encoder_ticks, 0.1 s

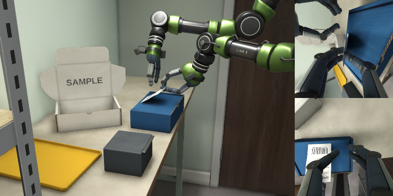R joints 7 28 69 36 -90 94, 659 -233 932, 6 -8 -100, -17 -98 6, 21, tips 0 -19 146, 12 18 146, -12 19 147. L joints -41 16 78 -10 -76 30, 601 -137 936, 85 -19 -50, -49 11 -87, 0, tips 0 7 144, 12 -5 146, -12 -5 146. Torso joints 731. Base. Camera 561 958 1279, 9 -94 -33, -100 -10 0
2123,2366,2829,2457,1024,3115,21,0,-19,146,12,18,146,-12,19,147,1576,2233,2933,1937,1181,2384,0,0,7,144,12,-5,146,-12,-5,146,731,0,0,2048

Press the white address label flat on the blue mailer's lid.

2066,2350,2828,2452,1088,3139,21,0,-20,146,12,19,146,-12,19,147,1575,2230,2910,1947,1183,2386,0,0,-8,138,12,13,136,-12,13,136,731,0,0,2048
